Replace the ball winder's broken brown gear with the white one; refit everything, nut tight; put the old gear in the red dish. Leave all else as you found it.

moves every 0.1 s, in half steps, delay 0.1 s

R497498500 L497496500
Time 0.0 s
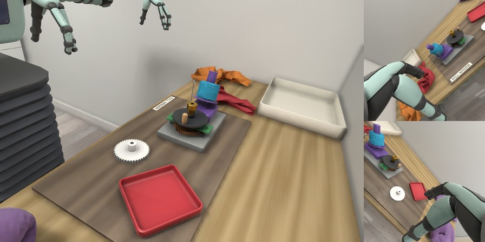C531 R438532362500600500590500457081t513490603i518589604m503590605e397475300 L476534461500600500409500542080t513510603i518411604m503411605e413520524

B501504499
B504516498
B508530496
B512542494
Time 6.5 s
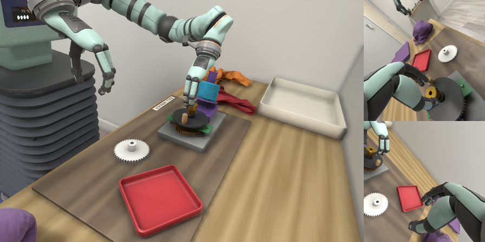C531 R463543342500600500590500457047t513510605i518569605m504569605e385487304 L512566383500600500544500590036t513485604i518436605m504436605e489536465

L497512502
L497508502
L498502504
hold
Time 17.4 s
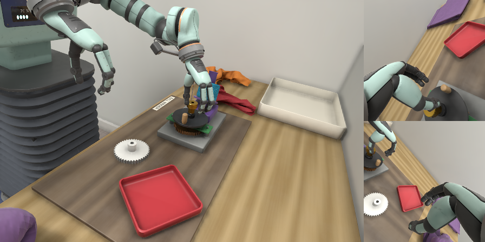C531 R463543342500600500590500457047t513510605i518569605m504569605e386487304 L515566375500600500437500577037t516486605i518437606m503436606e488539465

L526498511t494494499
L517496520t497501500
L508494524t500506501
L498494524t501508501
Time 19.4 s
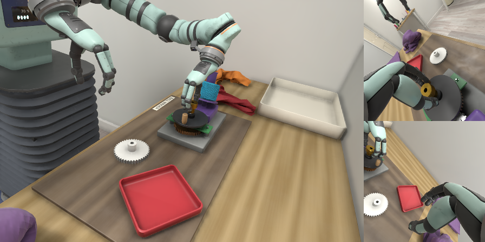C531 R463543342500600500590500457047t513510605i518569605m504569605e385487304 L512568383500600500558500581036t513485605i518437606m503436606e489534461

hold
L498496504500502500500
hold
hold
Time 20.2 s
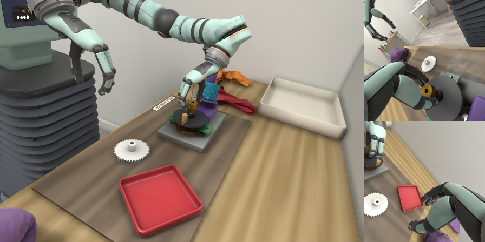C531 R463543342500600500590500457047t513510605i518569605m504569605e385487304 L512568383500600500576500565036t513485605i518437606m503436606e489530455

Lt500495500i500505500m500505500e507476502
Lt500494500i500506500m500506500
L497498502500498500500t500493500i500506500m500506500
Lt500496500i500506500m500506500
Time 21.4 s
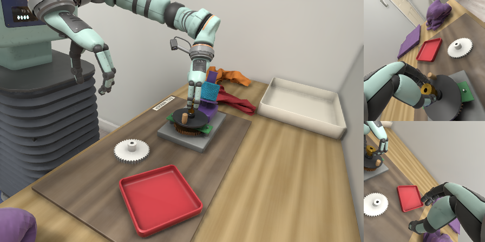C531 R463543342500600500590500457047t513510605i518569605m504569605e385487304 L512568383500600501481499598020t513478604i518446605m503444605e495524478

L500496500499400498500m501506498
L500496500499398498500
L500496500500398500500
L501496502500400500500
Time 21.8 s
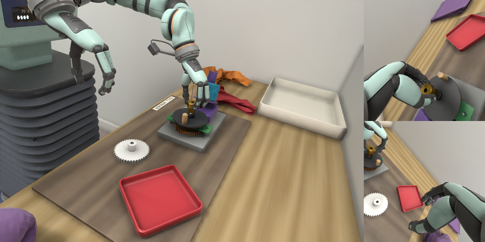C531 R463543342500600500590500457047t513510605i518569605m504569605e386487304 L513568383499600500418499557020t513478604i518446605m503444605e494522470

L501496502502400499500
L501496502502400499500
L500496503502406499500
L500496503502424499500
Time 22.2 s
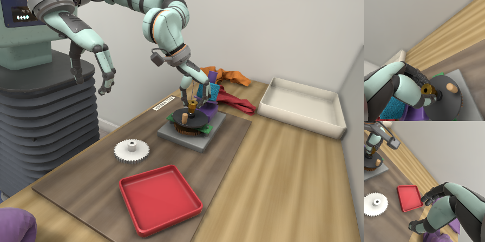C531 R463543342500600500590500457047t513510605i518569605m504569605e386487304 L513568382500600499401500485020t513478605i518446605m504444605e491518453

L500496503502442499500e479472443
L497498502503450500500e479448446
L492500503502448503500e465404431
L496500505501440502500e439388413
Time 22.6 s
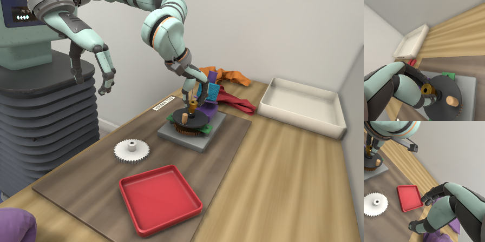C531 R463543342500600500590500457047t513510605i518569605m504569605e386487304 L513568383500600501418500443020t513478604i518445605m504444605e486505440

L499498506500432500500e421426409
L500492503499442498500e430474427
L500488500499470498500e461498462
L500486503t499487497e486500488
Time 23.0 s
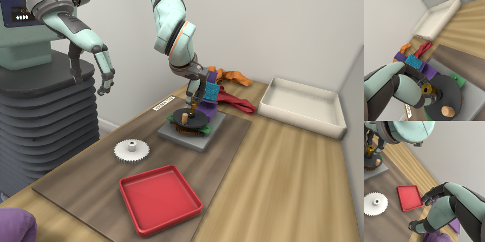C531 R463543342500600500590500457047t513510605i518569605m504569605e386487304 L514567383500600500450501413020t514478604i518445605m504444605e473494425

hold
hold
hold
hold
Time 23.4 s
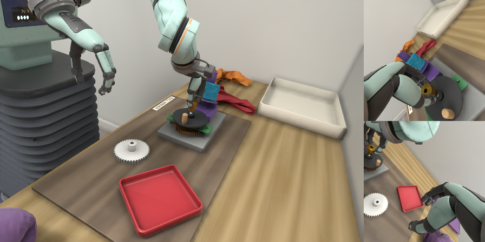C531 R463543342500600500590500457047t513510605i518569605m504569605e386487304 L514566383500600500451500413020t513479605i518446605m504444605e472493425

L498478504
L499458508500502500500t501485496
L498448524500516500500
R502498506 L496442541500530500500
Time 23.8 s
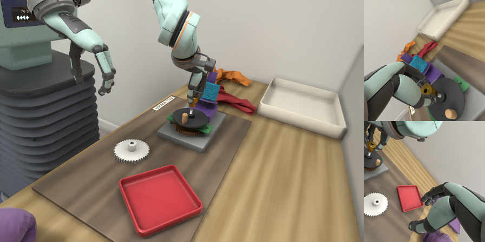C531 R463543342500600500590500457047t513510605i518569605m504569605e385487304 L514562383500600501451501413020t512479605i518446605m504444605e473490426

R517506520 L496436561498544501500
R537516535 L495436576498554501500
R559528551 L497444585501558502500
R570536560 L502454592503556500500
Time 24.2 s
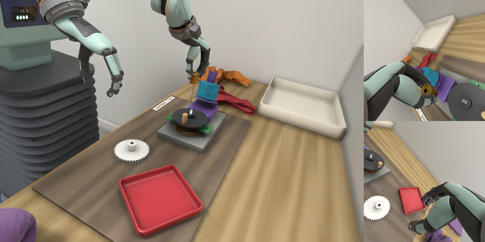C531 R467545346500600500590501457047t513510605i518569605m504569605e392488305 L513549395501600499426500433020t512479605i518446605m504444605e477469444

R575538563500498497500 L507470595501548502500
R575536563 L509484601501540502500
R574536565 L510492606501538502500
R574534565 L511498604501538502500
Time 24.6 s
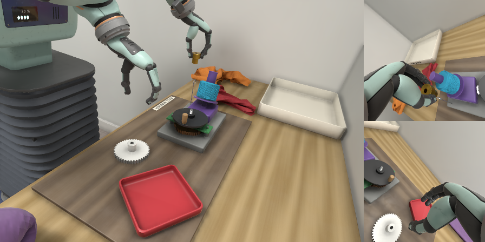C531 R486555361499600501590501457047t513510605i518569605m504569605e417496318 L514543419500600500405500470020t512479605i518446605m504444605e482462481

R573532563 L511500604500536500500
R570530560 L512500602500534500500
R568524557 L509500581502528499500
R564520552 L506498558502520499500
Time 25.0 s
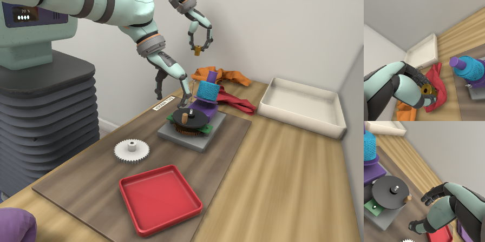C531 R502563375499600500590501457047t513510605i518569605m504569605e431502334 L517543441500600499400500497020t512479605i518446605m504444605e479470511

R554516542 L502496529501510502500
R543510533e529512558 L498496507t502485496
R523504518e517502535
hold
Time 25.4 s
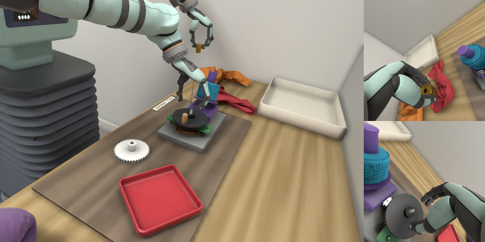C531 R513567383499600500590501457047t513510605i518569605m504569605e436505344 L518543447500600500400500504020t512479605i518446605m504444605e476472516

L497496500
hold
hold
R497496500
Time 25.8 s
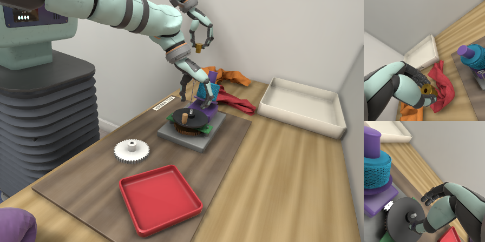C531 R514567384500600500590500457047t513510605i518569605m504569605e437505345 L518543447500600500400500504020t513479605i518446605m504445605e476472516

R496496498 L496496498
hold
R496496498
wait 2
Rt500503500i500497500m500497500
R496498498t500505500i500495500m500495500
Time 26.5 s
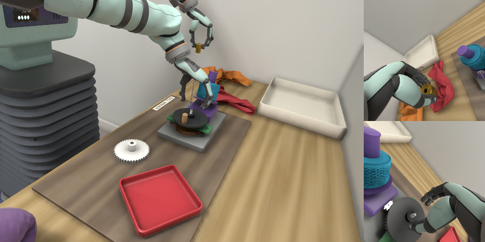C531 R514567384500600501590500457047t513510605i518569605m504569605e437505345 L518543447500600500400500504020t513479605i518446605m504445605e477472516

R496514498i500495500m500495500
R499530498t500505500i500495500m500495500
R497534500t500504500i500494500m500495500
R497530500t500504500i500494500m500495500
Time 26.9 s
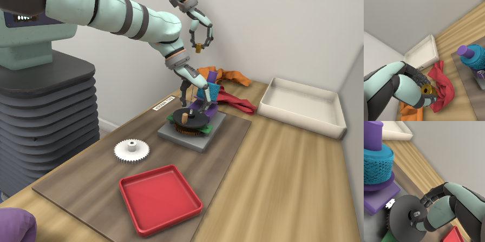C531 R514572384500600500590500457034t513516605i518562606m504562605e437508346 L518543447500600500400500504020t513479605i518446605m504445605e477472516

R497520500t500504500i500494500m500495500
R497508500t500504500i500494500m500495500
Rt500504500i500494500m500495500
Rt500505500i500494500m500495500
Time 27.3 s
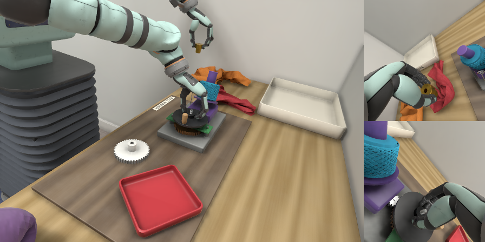C531 R514576384500600500590500457023t513520605i518554606m504556605e437510346 L518543447500600500400500504020t513479605i518446605m504445605e477472516

Rt500505500i500494500m500495500
Rt499500500i500498500m500495500
R496498498498500501500t500504499i500496499m500499500
Rt500510497i500494497m500498498
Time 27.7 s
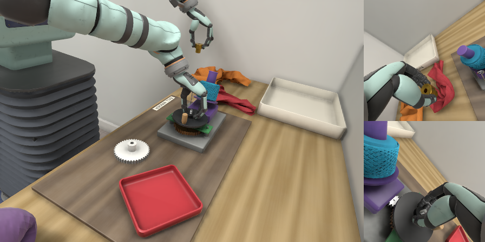C531 R514576384500600500590500457019t513521605i518552606m504553606e437510346 L518543447500600500400500504020t513479605i518446605m504445605e477472516

R496498501500500500500t501515496i499491497m500497498
Ri499491497m500496498
R497490500t501514496i499490497m500495498
R496480498
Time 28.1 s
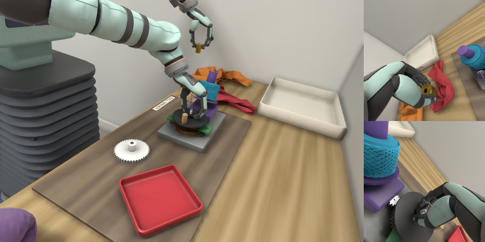C531 R514576384500600500590500457017t513523604i518551606m503553605e437510346 L518543447500600500400500504020t513479605i518446605m504445605e477472516

R496460498t501511497i500491497
R494448499t500509498i500493498m500496499
R488450501
R478458507t500510498i499492498
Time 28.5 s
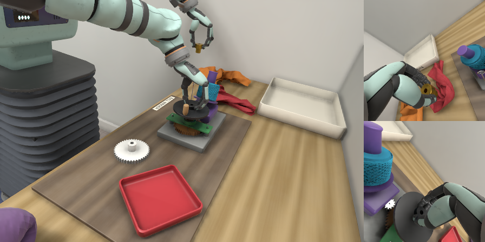C531 R513566384500600500590500457017t513523604i518551606m503553605e437503345 L518543447500600500400500504020t513479605i518446605m504445605e476472516

R450474517t501512497i499492497
R422490526t501514496i499491497m501495498e488486477
R409502532e488490477
R404514532e494474495
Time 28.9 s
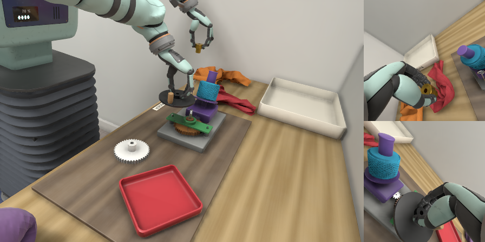C531 R498564389501600500590499457017t513523604i518550606m503553605e434499340 L518543447500600500400500504020t513479605i518446605m504445605e477472516

R413530531e500482503
R429544526e506492515
R458564514e512516519
R484574505e514528522
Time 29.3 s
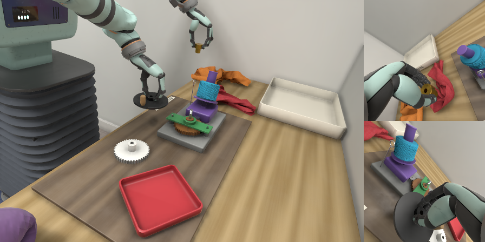C531 R484572394501600500590499457017t513523604i518551606m504553605e434496342 L518543447500600500400500504020t513479605i518446605m504445605e477472516

R493572500e513528520
R496556498e512520526
R497536500e508514517
R497518500e503514508
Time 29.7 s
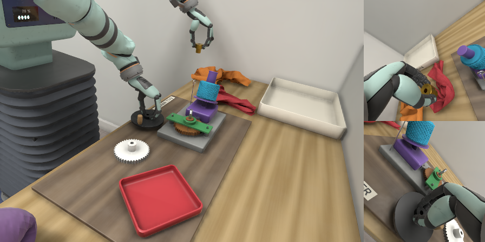C531 R483588395500600500590500457017t513523604i518551606m504553605e438501348 L518543447500600500400500504020t513479605i518446605m504445605e477472516

R496508498
hold
hold
hold
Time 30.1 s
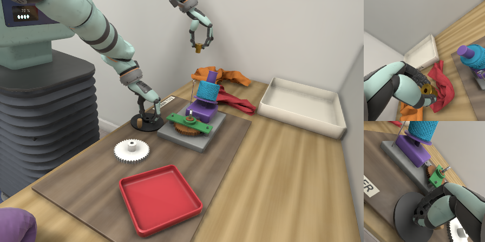C531 R483589394500600500590500457017t513523604i518551606m504553605e438502348 L518543447500600500400500504020t513479605i518446605m504445605e477472516

Rt501507499i500495499m500497499
R497496500500498500500t499500500i500499500m500499500
Rt500499500i500501500m500501500
Rt500499500i500502500m500502500
Rt500499500i500503500m500503500
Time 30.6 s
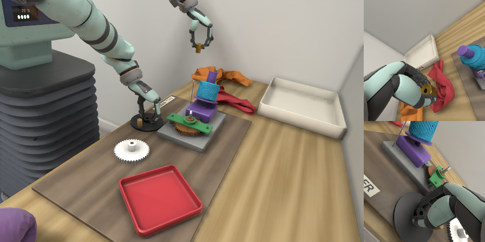C531 R483589394500600500591500458020t513520605i518552606m504554606e438502348 L518543447500600500400500504020t513479605i518446605m504445605e477472516

R499492498t500498500i500503500m500503500
R497472500t500492500i500511500m500508500
R497448500t500488499i500515499m500513499
R499428498t500484499i500518499m500516499
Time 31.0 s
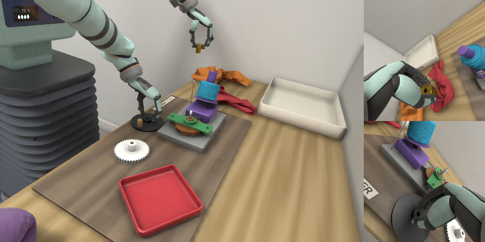C531 R483584394500600500591500458036t513514605i518562606m504562606e437498347 L518543447500600500400500504020t513479605i518446605m504445605e477472516

R505418496500502500500t500489500i500513500m500513500
R527426490t500494500i500508500
R551442481
R568462474
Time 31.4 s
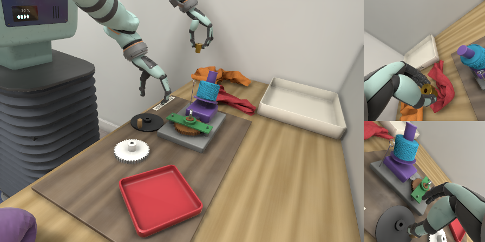C531 R488570393500600500590500457059t512504604i518575606m504575605e435489346 L518543447500600500400500504020t513479605i518446605m504445605e477472516

R579478468
R579490468
R573498470 Lt502486497m500506498
R559502475
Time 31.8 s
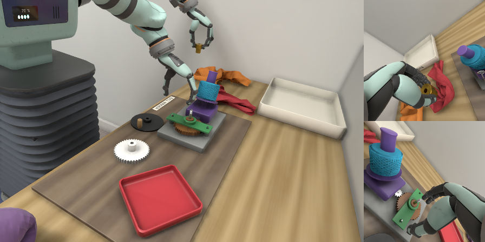C531 R505566387499600500590501457059t512504604i518575606m504575605e436490347 L518543447500600500400500504020t513479605i518446605m504445605e477472516

R546502481
R524500489
hold
hold
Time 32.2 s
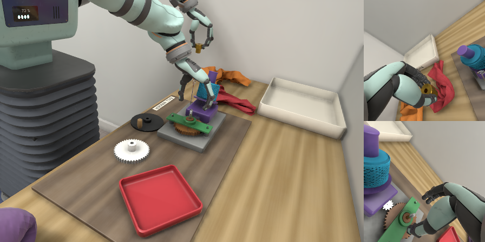C531 R514567383499600500590500457059t512504604i518575606m504575605e437495350 L518543447500600500400500504020t514479605i518446605m503445605e477472516

hold
R497512500t500504500i500498500m500497500
R498530501t500506500i500496500m500495500
R498538501
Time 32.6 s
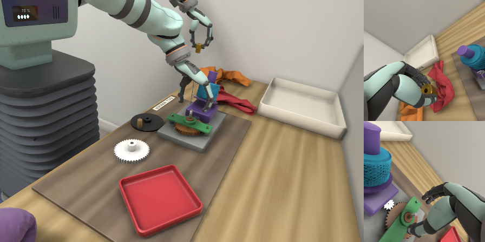C531 R514570384500600500591500458055t513506604i518574606m504573606e438497350 L518543447500600500400500504020t514479605i518446605m503445605e477472516

R497542500t500505500i500496500m500495500
R496538498t500505500i500496500m500495500
R496528498i500496500m500495500e503532500
R497516500t500504500i500495500m500495500 Lt500486496
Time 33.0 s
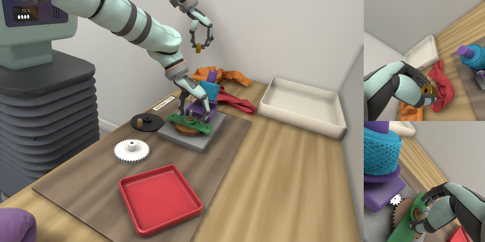C531 R514578383500600500590500457045t513511604i518569606m504568606e439502351 L518543447500600500400500504020t514479605i518446605m503445605e477472516

R497506500t500504500i500495500m500495500
R497498500t500504500i500495500m500494500
Rt500499500i500494500m500494500
Ri500494500m500494500
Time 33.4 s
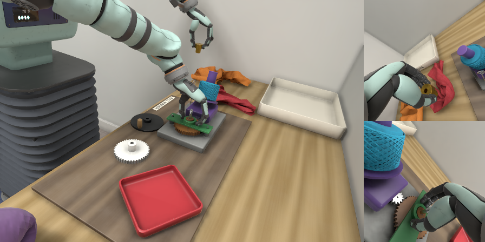C531 R514580384500600500590500457036t513514605i518564606m504561606e439505351 L518543447500600500400500504020t513479605i518446605m503445605e476472516

Ri500494500m500499500
R497498500i500494500
Ri500494500
Ri500494500
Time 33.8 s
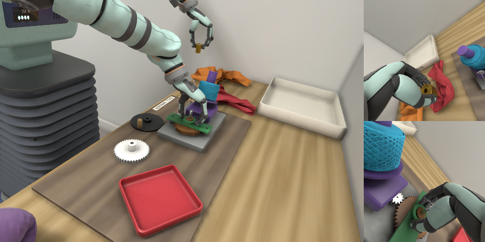C531 R514580384500600500590500457033t513512604i518557606m504559606e439505351 L518543447500600500400500504020t513479605i518446605m503445605e477472516

Rt500505500i500497499m500498500
R496492498t501511499i499494498m500496499
R494482499t501516497i499491496m500495498
R496468501
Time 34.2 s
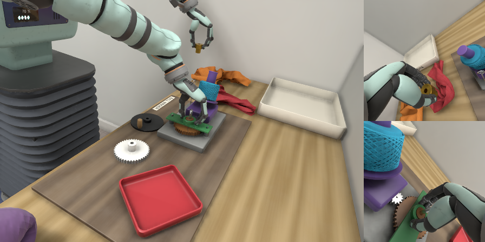C531 R514579383500600500590500457030t513514604i518556605m504558605e439503350 L518543447500600500400500504020t513479605i518446605m503445605e477472516

R497458500t501515497i500489497m500494498
R497450500
R496446498
R496450491
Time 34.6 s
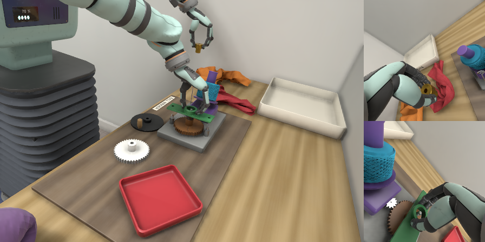C531 R514570384500600500590500457029t513515604i519556605m503557605e438499350 L518543447500600500400500504020t513479605i518446605m503445605e476472516

R494460479
R490476450
R484490422
R481498409
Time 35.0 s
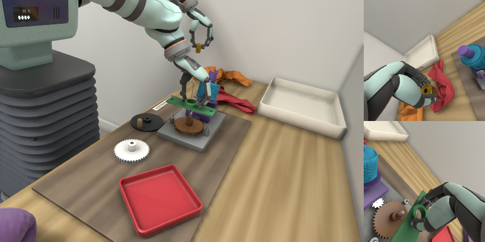C531 R513564376500600500590500457029t513515604i519555605m503557605e435493345 L518543447500600500400500504020t513479605i518446605m503445605e477472516

R484508412
R487530437 Lt499486497
R491552464 L497496500
R495568484
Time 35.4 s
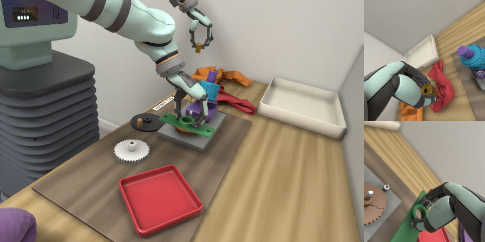C531 R510569359500600500591500458029t513515604i519555605m503557605e430495334 L518543447500600500400500504020t513479605i518447605m503445605e476472516

R498576497
R497568500
R497554500
R497534500
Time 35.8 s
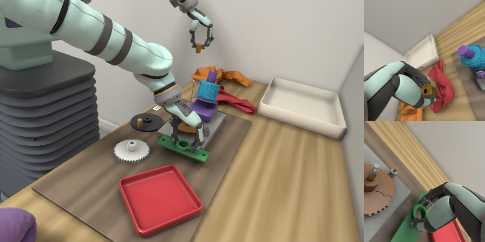C531 R510585358500600500590500457029t513515604i519555605m503557605e431505334 L518543447500600500400500504020t512479605i518447605m503445605e477472516

R496520501 Lt502485496
hold
hold
R497496500
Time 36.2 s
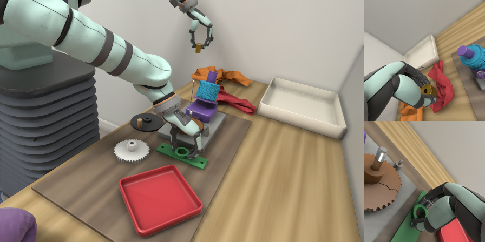C531 R510589358500600500590500457029t513515604i519555605m503557605e432509335 L518543447500600500400500504020t512479605i518447605m503445605e477472516

hold
Rt501511498i499492498m500496499
Rt500504500i500497500m500499500
R497496500500498500500t500499500i500501500m500501500
Rt500499500i500501500m500501500
Rt500499500i500502500m500502500
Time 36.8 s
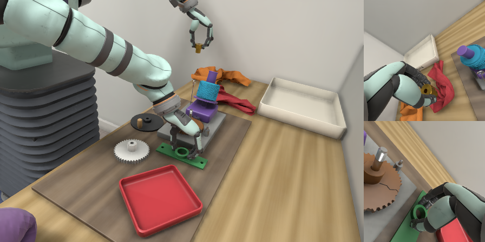C531 R510589358500600500591500458032t513513605i519556606m503558605e432509335 L518543447500600500400500504020t512479605i518447605m503445605e477472516

Rt500498500i500502500m500503500
R497492500t500495500i500507500m500507500
R497474500t500494500i500511500m500509500
R497452500t500497500i499509500
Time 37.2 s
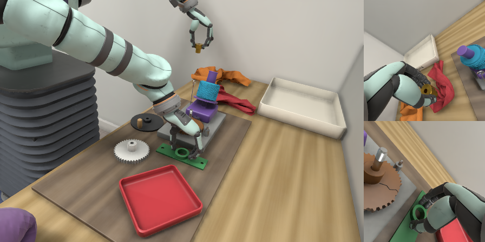C531 R510588358500600500591500458040t512510604i519561606m503563605e431507335 L518543447500600500400500504020t512479605i518447605m503445605e477472516

R496430498t500501500
R496418501e490458490
R499420508500502500500
R500432520
